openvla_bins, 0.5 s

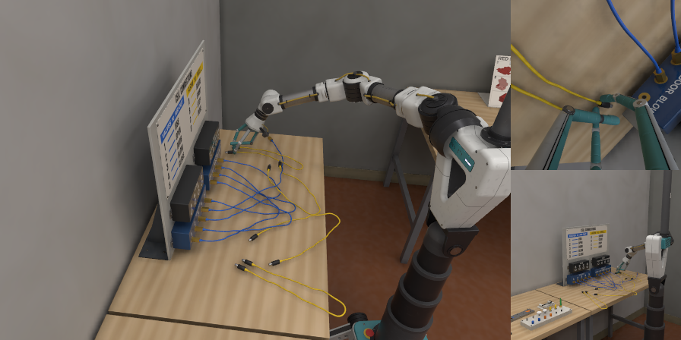R -86 -88 1812, -52 71 47, -85 -35 -40, 35, tips 0 41 169, 14 8 200, -13 8 199. Base. Camera 1052, 3 -79 -61

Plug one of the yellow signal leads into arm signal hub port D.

128 128 128 129 129 129 52 128 128 128 128 128 128 128 128 128 128 128 128
